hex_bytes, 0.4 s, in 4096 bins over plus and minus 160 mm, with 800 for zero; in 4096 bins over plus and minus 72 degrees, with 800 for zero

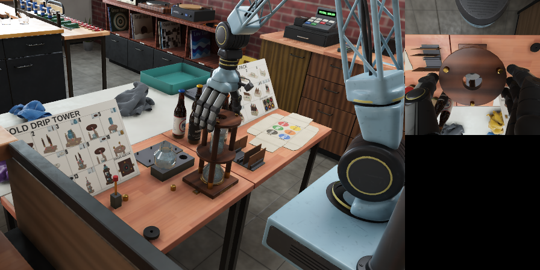R 113 494 1097, 0 100 0, -69 0 -72, 152, tips 0 -89 176, 30 83 178, 0 89 178, -30 83 178. Base. Camera 772, 5 46 89, 99 -10 0

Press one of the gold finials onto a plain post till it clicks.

7FE80179C80080080000580080E7FE80082C7F58007E88128008327F5800800800
